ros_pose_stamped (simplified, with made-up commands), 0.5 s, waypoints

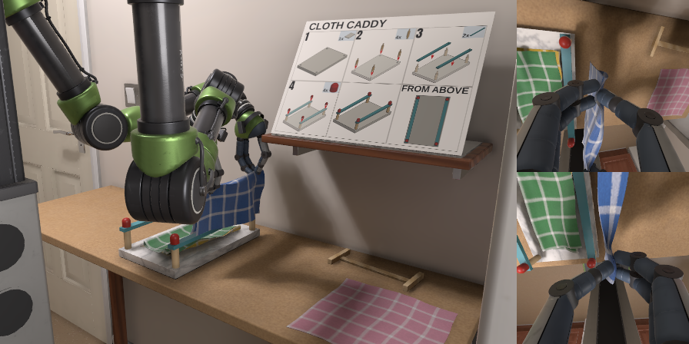R 376 -9 213, 0 0 -100, -1 -100 0, 0, tips 0 5 142, 12 21 146, -12 21 146. L 573 -30 221, 0 -21 -98, 0 -98 21, 0, tips 0 1 143, 12 -13 146, -12 -15 145. Base. Camera -353 -702 501, 79 57 -24, 59 -81 1
right_pose: {position: {x: 0.3755, y: -0.0090, z: 0.2133}, orientation: {x: -1.000, y: 0.003, z: -0.001, w: 0.001}}
right_gripper: {position: 0.0000}
right_thumb: {thumb_x: 0.0000, thumb_y: 0.0048, thumb_z: 0.1420}
right_index: {index_x: 0.0115, index_y: 0.0212, index_z: 0.1457}
right_middle: {middle_x: -0.0115, middle_y: 0.0214, middle_z: 0.1458}
left_pose: {position: {x: 0.5729, y: -0.0297, z: 0.2208}, orientation: {x: 0.994, y: -0.002, z: 0.000, w: 0.107}}
left_gripper: {position: 0.0000}
left_thumb: {thumb_x: 0.0000, thumb_y: 0.0011, thumb_z: 0.1426}
left_index: {index_x: 0.0115, index_y: -0.0125, index_z: 0.1456}
left_middle: {middle_x: -0.0115, middle_y: -0.0153, middle_z: 0.1452}
base: {forward: 0.0000, left: 0.0000, turn_left: 0.000}

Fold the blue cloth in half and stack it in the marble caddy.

right_pose: {position: {x: 0.3760, y: -0.0034, z: 0.2128}, orientation: {x: -1.000, y: 0.004, z: -0.001, w: 0.000}}
right_gripper: {position: 0.0001}
right_thumb: {thumb_x: 0.0000, thumb_y: 0.0137, thumb_z: 0.1370}
right_index: {index_x: 0.0115, index_y: 0.0110, index_z: 0.1426}
right_middle: {middle_x: -0.0115, middle_y: 0.0120, middle_z: 0.1426}
left_pose: {position: {x: 0.5734, y: -0.0240, z: 0.2210}, orientation: {x: 0.994, y: -0.003, z: 0.002, w: 0.107}}
left_thumb: {thumb_x: 0.0000, thumb_y: -0.0088, thumb_z: 0.1375}
left_index: {index_x: 0.0115, index_y: -0.0030, index_z: 0.1421}
left_middle: {middle_x: -0.0115, middle_y: -0.0077, middle_z: 0.1428}
base: {forward: 0.0000, left: 0.0003, turn_left: 0.000}
